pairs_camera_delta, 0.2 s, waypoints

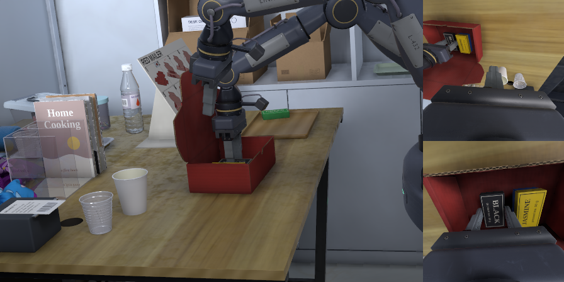R 58 48 1760, 10 96 26, -32 28 -90, 49. L -6 -67 1468, -9 87 49, -35 44 -83, 0. Base. Camera 1296, -10 -96 -26

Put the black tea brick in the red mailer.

R: position x=+1 y=+5 z=+2 rotation rx=+0.1 ry=+0.0 rz=+0.0 grip=+15 | L: position x=+0 y=+0 z=+0 grip=+3 | base forward=+0 left=+0 turn_left=+0.0
